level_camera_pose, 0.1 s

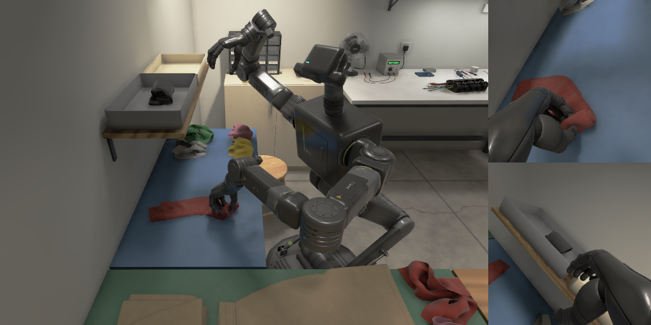R -80 317 1116, -36 92 -16, -85 -39 -36, 62, tips 15 8 124, 21 85 125, 4 85 125, -12 86 121, -27 88 110. L -55 711 792, 12 99 -8, 80 -15 -58, 6, tips 16 -40 122, 21 -61 125, 4 -61 125, -13 -59 121, -28 -61 109. Base. Camera 1538, 0 55 84, 100 0 0
R480579529464592484415461464062t500500500i500500500m500500500r500500500l500500500 L486678448512599492580485442006t500500500i500500500m500500500r500500500l500500500 B500500500

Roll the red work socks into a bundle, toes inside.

Ri500501499l500500499 L488677447519598488580478444000t501493498i500506499m500502500r500502500l500501500
